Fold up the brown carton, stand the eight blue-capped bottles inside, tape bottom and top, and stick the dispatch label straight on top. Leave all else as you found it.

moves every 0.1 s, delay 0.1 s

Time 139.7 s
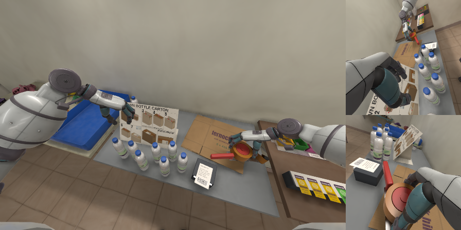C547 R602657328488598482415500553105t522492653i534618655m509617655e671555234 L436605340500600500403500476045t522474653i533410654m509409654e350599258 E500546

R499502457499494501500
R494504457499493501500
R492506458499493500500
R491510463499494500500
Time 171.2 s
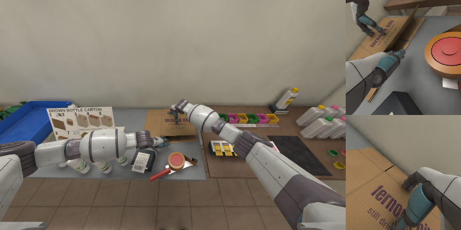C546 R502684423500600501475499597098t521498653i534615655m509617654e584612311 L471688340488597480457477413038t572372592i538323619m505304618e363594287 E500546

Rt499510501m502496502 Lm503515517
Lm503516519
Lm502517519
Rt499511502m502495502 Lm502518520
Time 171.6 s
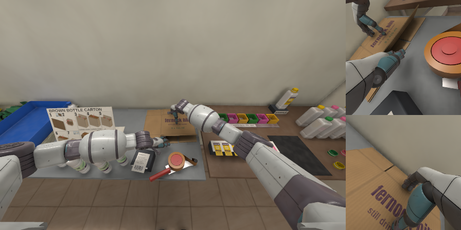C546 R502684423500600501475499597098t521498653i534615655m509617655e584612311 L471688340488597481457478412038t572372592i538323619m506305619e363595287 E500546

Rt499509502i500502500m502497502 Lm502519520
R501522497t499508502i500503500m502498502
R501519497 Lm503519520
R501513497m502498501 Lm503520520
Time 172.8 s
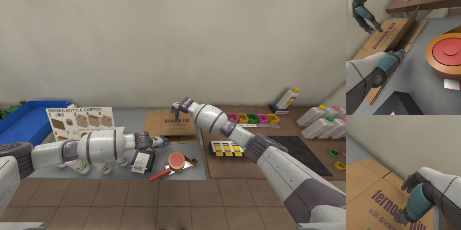C546 R504672414488599505477493597073t522515655i533608655m509609654e597612304 L471687339489598483457480412034t572372592i538323619m508313628e362594285 E500546

R507493465504504517500t500504500i500493500m500493500
R506494464504504517500t500509500i500491500m500490500 Lm500516515
R506493465504504516500t500511500i500490500m500489500 Lm500516514
R506495465505504515500t500510500i500489500m500489500 Lm500515514
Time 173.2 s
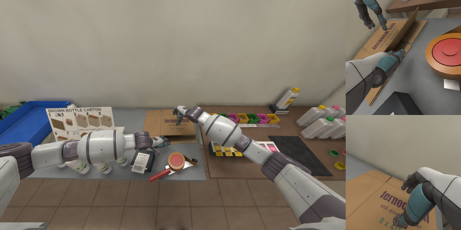C546 R506666400466593513486482597075t521510654i533605655m509605654e611620286 L471687339489598483457480412034t572372592i538323619m507313628e362594285 E500546

R507497465506503513500t500509500i500489500m500489500e519517453
R507501464507502509500t500509500i500490500m500495500e516516453
R507502464509501506500t500509500i500495500m500495500 Lm500514513
R508505463510500503500t500503500i500497500m500496500
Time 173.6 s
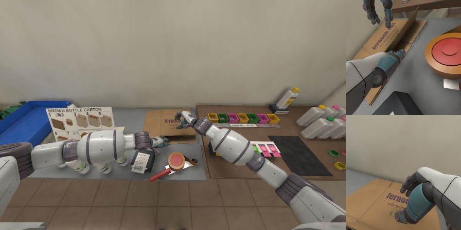C546 R509663386451584523495471596050t522522654i534592655m509592654e619628267 L471687339489598483457480412034t572372592i538323619m506313628e362594285 E500546

R508506463510500501500t500503500 Lm500513512
R507506465509500501500t500510498i500493499m500495499
R506506468509500501500t500501500i500499500m500499500 Lm500512512
R505505476507500501500t500499500m500501500 Lm500512512
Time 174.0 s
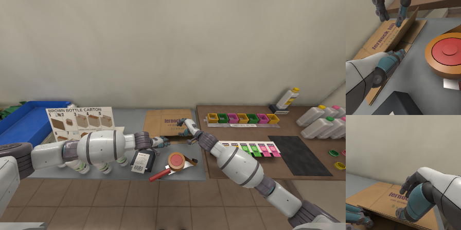C546 R512663371448578535496457590038t522529653i534587654m509587654e622634246 L471687339489598483457480412034t572372592i538323619m506312628e362594285 E500546

R503505485504500500500 Lm500512512
R501504493502500500500 Lm500512512
Lm500512512
Lm500512511
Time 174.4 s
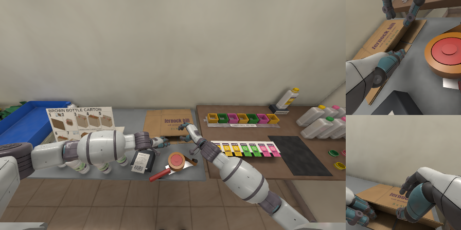C546 R514664364448575541497450587040t521528653i534588655m509588654e621638234 L471687339489598483457480412035t572372592i538323619m506311627e362594285 E500546

Lm500511511
hold
hold
R500503501
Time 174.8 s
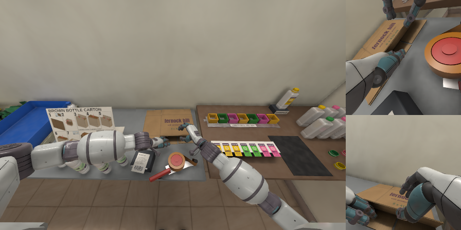C546 R514664364448575541497450587040t521528653i534588655m509588654e621638233 L471687339489598483457480412035t572372592i538323619m506311627e362594285 E500546

R500504502 Lm500511511
hold
hold
Lm501511511
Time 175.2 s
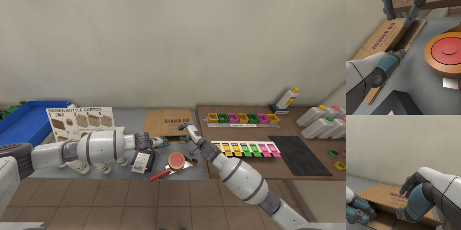C546 R514665364448575541497450587040t521528653i534588655m509588654e620638234 L471687339489598483457480412035t572372592i538323619m506311626e362594285 E500546

hold
R500503501 Lm501510510
R500507504
R499513508
R498519512e492504507
R498522514t500503500i500497500m500498500e491505508
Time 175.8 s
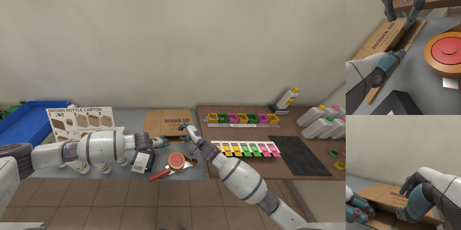C546 R514667365448575541497450587040t521528653i534588655m509588654e619639234 L471687339489598483457480412035t572372592i538323619m506311626e362594285 E500546

R499520514t500505500i500495500m500495500e490505507
R500517511500500499500t500505500i500495500e491505504
R500511508t500504500i500495500m500495500e493503503
R500508505t500504500i500495500m500495500e496502502
